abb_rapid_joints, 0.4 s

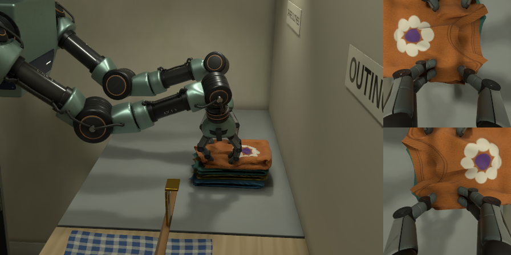R joints 45 -10 65 13 -102 10, 644 -69 89, 9 36 -93, 100 0 9, 39, tips 0 -29 145, 12 28 147, -12 28 147. L joints 46 -11 64 13 -102 9, 645 64 92, 8 -36 -93, -100 1 -9, 40, tips 0 29 146, 12 -28 146, -12 -28 147. Torso joints 681. Base. Camera 611 -1377 628, -4 94 -33, 100 4 2
T_ROB_R: MoveAbsJ [45.2,-10.1,64.5,13.4,-102.0,9.7], vmax, fine, tool0;
T_ROB_R: g_MoveTo 39.4;
T_ROB_R: Set_thumb [0.0,-28.7,145.3];
T_ROB_R: Set_index [11.5,27.7,146.7];
T_ROB_R: Set_middle [-11.5,28.1,146.8];
T_ROB_L: MoveAbsJ [46.0,-10.7,63.6,12.8,-102.0,9.2], vmax, fine, tool0;
T_ROB_L: g_MoveTo 39.9;
T_ROB_L: Set_thumb [0.0,28.8,145.9];
T_ROB_L: Set_index [11.5,-28.1,146.5];
T_ROB_L: Set_middle [-11.5,-28.3,146.7];
Set_torso [680.7];
Set_base [0.0,0.0,0.0];

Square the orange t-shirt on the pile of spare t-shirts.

T_ROB_R: MoveAbsJ [44.8,-10.2,65.1,13.3,-102.2,9.7], vmax, fine, tool0;
T_ROB_R: g_MoveTo 40.4;
T_ROB_R: Set_thumb [0.0,-30.3,145.4];
T_ROB_R: Set_index [11.5,27.6,146.8];
T_ROB_R: Set_middle [-11.5,26.5,146.7];
T_ROB_L: MoveAbsJ [45.7,-10.7,64.1,12.8,-102.2,9.2], vmax, fine, tool0;
T_ROB_L: g_MoveTo 40.6;
T_ROB_L: Set_thumb [0.0,30.2,146.4];
T_ROB_L: Set_index [11.5,-27.8,146.4];
T_ROB_L: Set_middle [-11.5,-27.9,146.9];
Set_base [-0.1,0.0,0.0];
